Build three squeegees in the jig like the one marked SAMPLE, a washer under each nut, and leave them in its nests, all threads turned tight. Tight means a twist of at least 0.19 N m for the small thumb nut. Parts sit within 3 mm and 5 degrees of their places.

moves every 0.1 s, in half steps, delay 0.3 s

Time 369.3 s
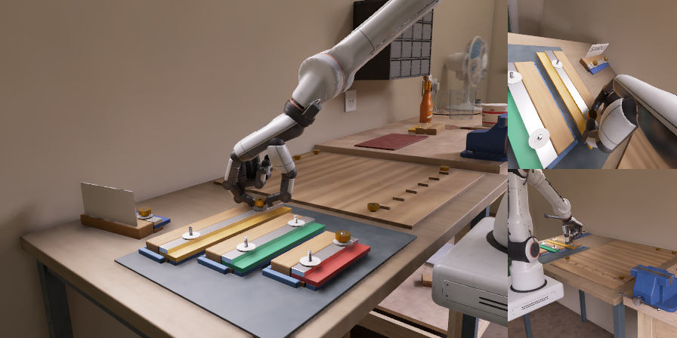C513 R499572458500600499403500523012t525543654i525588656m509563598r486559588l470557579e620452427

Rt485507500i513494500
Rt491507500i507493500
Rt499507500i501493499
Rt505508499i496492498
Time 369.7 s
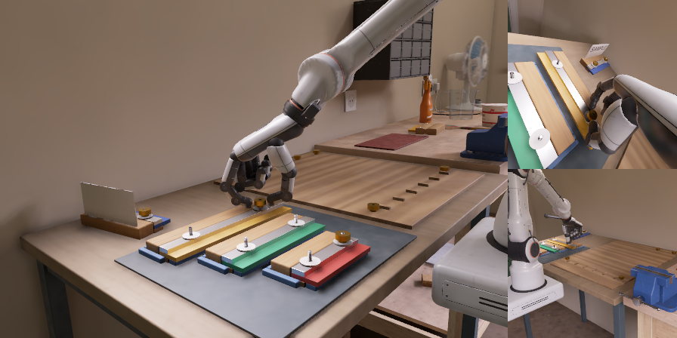C513 R499572458500600500403500523009t512545654i539587657m509563598r486559588l470557579e620452427

Rt507509498i495492497
Rt507506499
Rt507505498i496495498
Rt508504498i495496498
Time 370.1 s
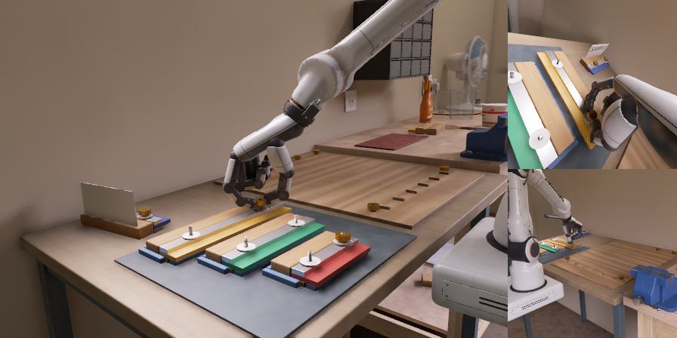C513 R499572458500600500403500523000t511551654i539580656m509563598r486559588l470557579e620452427

Rt509503497i494497497
Rt510504497i493497497
Rt510505497i493496497
Rt510506497i494495497
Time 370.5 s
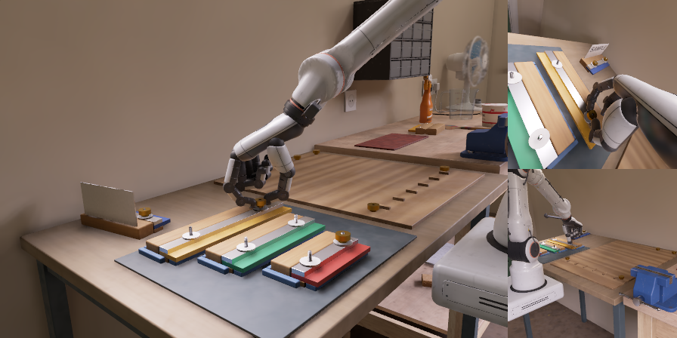C513 R499572458500600500403500523003t514549655i536582657m509563598r486559588l470557579e620452427

Rt510507497i496494497
Ri497494497
Rt504499499i498502500
Rt502496499i499505500
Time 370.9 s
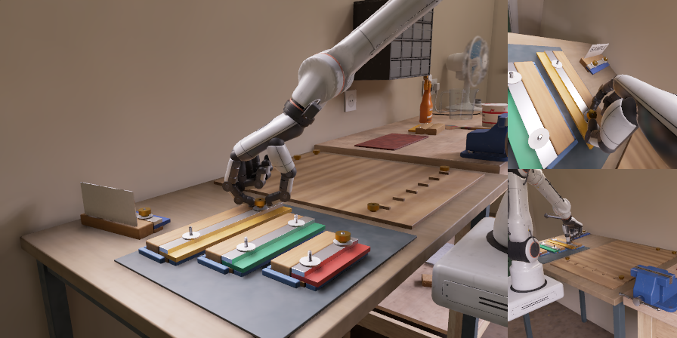C513 R499572458500600500403500523008t522545655i527585657m509563598r486559588l470557579e620452427

Ri501505500
Rt495498500i505503500
Rt488502500i511498500
Rt485506500i514495500
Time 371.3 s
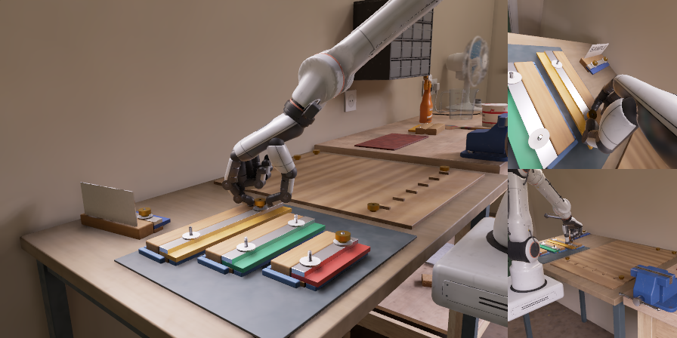C513 R499572458500600499403500523013t525542654i525589657m509563598r486559588l470557579e620452427

Rt488507500i510493500
Rt496507499i504493499
Rt503508499i498492498
Rt506509498i495492497
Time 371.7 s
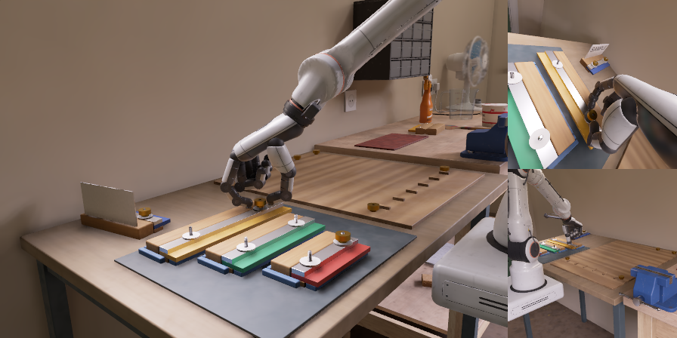C513 R499572458500600500403500523007t510546654i540585657m509563598r486559588l470557579e620452427

Rt507506499
Ri496495498
Rt508504498i495495497
Rt509504498i494496497
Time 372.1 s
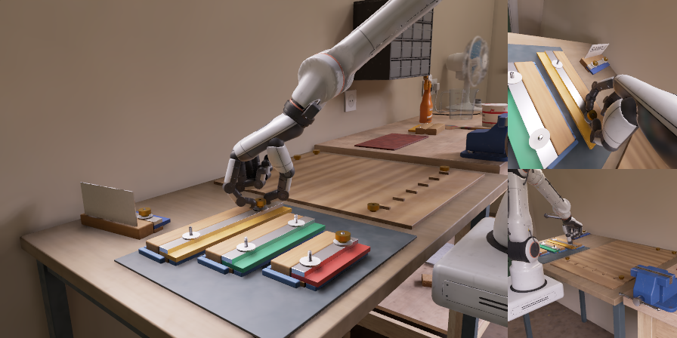C513 R499572458500600500403500523000t511551654i539580656m509563598r486559588l470557579e620452427

Rt510504497i493496497
Rt510505497i493496497
Rt510506497i494495497
Rt509507497i495495497
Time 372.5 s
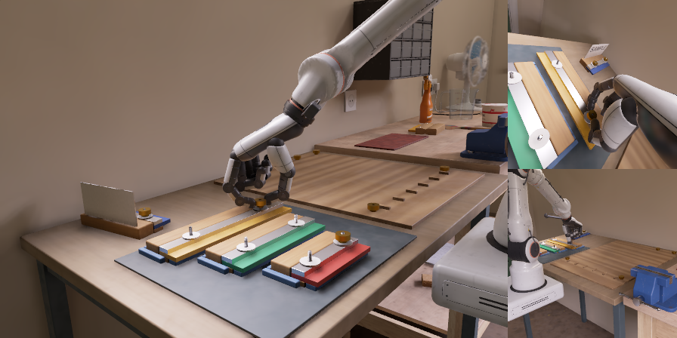C513 R499572458500600500403500523004t516548655i535583657m509563598r486559588l470557579e620452427

Ri496494497
Rt503499499i497501499
Rt502497499i499504500
Rt501496499i500505500
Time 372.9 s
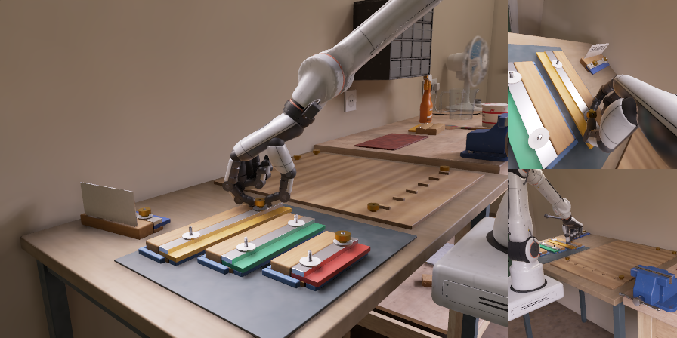C513 R499572458500600499403500523007t524546655i526585657m509563598r486559588l470557579e620452427

Rt498497500i504504500
Rt491500500i509500500
Rt486504500i514496500
Rt486507500i512494500
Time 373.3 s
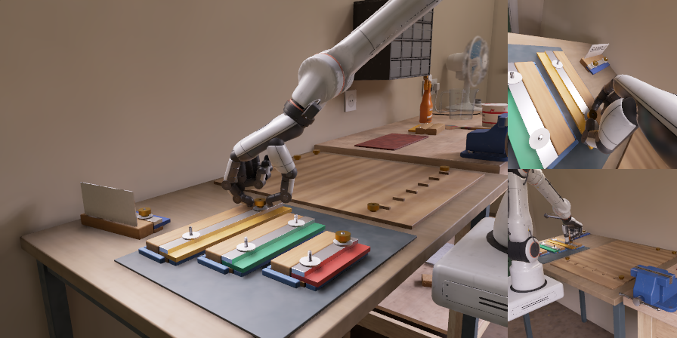C513 R499572458500600500403500523013t525542654i525589657m509563598r486559588l470557579e620452427

Rt492507500i506494500
Rt500508499i500493498
Rt505509498i495491497
Rt506508498i495492497
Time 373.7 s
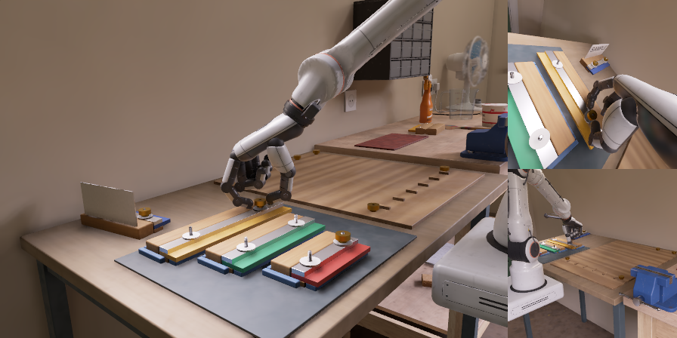C513 R499572458500600500403500523005t509548654i541584657m509563598r486559588l470557579e620452427

Rt506505499i496495498
Rt507504499i496496498
Rt508503498i495496498
Rt509503497i494497497
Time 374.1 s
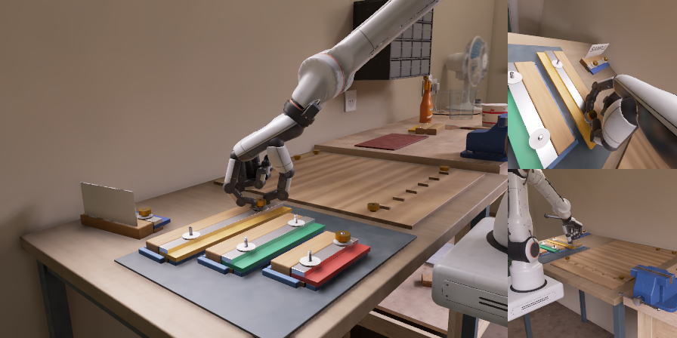C513 R499572458500600500403500523000t511552654i539580656m509563598r486559588l470557579e620452427

Rt510504497i494497497
Rt510505497i493496497
Rt510506497i494495497
Rt509506497i495495497
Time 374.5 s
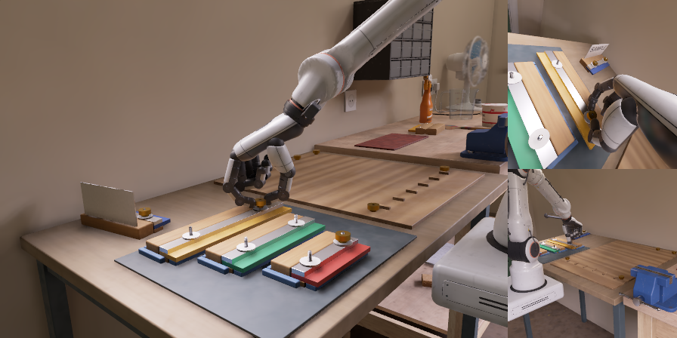C513 R499572458500600500403500523004t516548654i533583656m509563598r486559588l470557579e620452427

Rt507507497
Rt503498499i499503500
Rt502496499i500506500
Rt500496499i502505500
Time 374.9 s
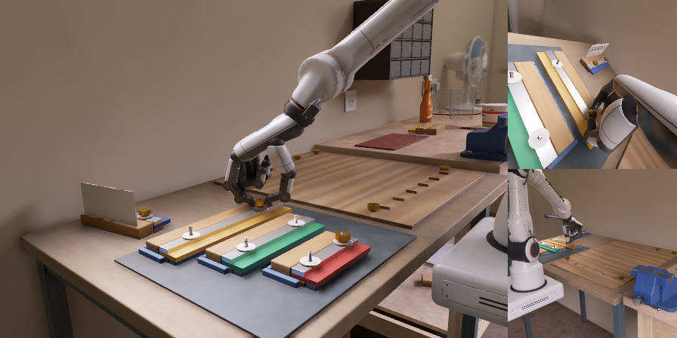C513 R499572458500600499403500523008t524545654i525585656m509563598r486559588l470557579e620452427

Rt493498500i506502500
Rt487502500i512497500
Rt485506500i514494500
Rt489507500i509494500
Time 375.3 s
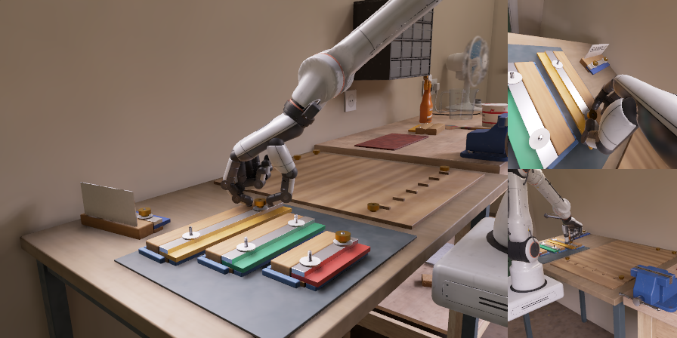C513 R499572458500600500403500523014t524541654i528590656m509563598r486559588l470557579e620452427

Rt497508500i502493500
Rt504509499i497492498
Rt507509498i495491497
Rt507505499i496494498
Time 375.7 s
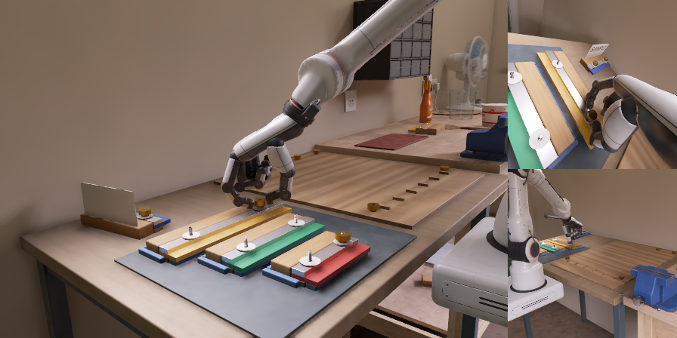C513 R499572458500600500403500523003t509548654i541583656m509563598r486559588l470557579e620452427

Ri495496498
Rt507504498
Rt508503498i494497497
Rt510503497i494497497
